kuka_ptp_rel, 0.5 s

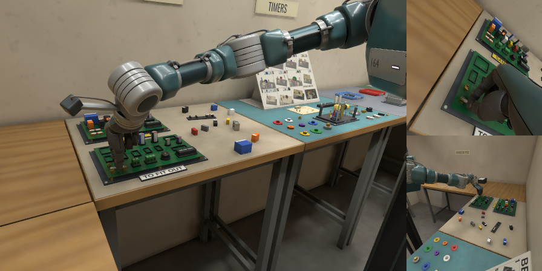R joints 70 -7 -85 51 35 -96 111, 641 75 885, 2 0 -100, 60 -80 1, 0, tips 15 42 124, 17 52 126, 6 44 70, -10 41 62, -21 39 57. Torso joints 731. Base. Camera 398 572 1178, 9 -92 -38, -99 -12 5

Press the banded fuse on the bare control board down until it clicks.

PTP_REL {A1 -0.29, A2 -0.17, A3 -0.05, A4 -0.43, A5 -0.21, A6 0.35, A7 0.01}
GRIP(0.1)
